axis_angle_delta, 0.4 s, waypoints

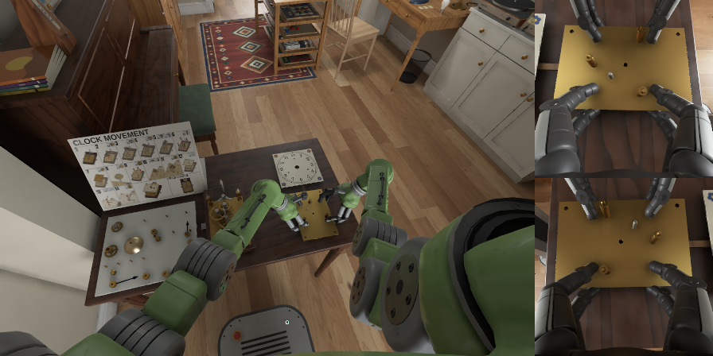R 462 -341 25, 1 52 -85, 100 -2 0, 69, tips 19 -43 147, 18 42 146, -18 42 146, -18 -43 146. L 462 -222 28, -1 -52 -85, -100 2 0, 70, tips 19 43 146, 18 -43 146, -18 -43 146, -18 43 146. Base. Camera 105 -19 858, 55 -12 -82, -21 -98 0

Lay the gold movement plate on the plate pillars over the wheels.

right position: 0.1 1.2 1.6; rotation: 0.89 -0.13 0.43 1.2; gripper: 7.0; thumb: 0.0 0.0 0.0; index: 0.0 0.0 0.0; middle: 0.0 0.2 0.1; ring: 0.0 0.0 0.0
left position: 0.3 -1.6 2.7; rotation: -0.85 -0.40 -0.34 1.5; gripper: 7.0; thumb: 0.0 0.1 0.0; index: 0.0 0.1 0.2; middle: 0.0 0.2 0.1; ring: 0.0 0.1 0.1
base: 0.0 0.0 0.0
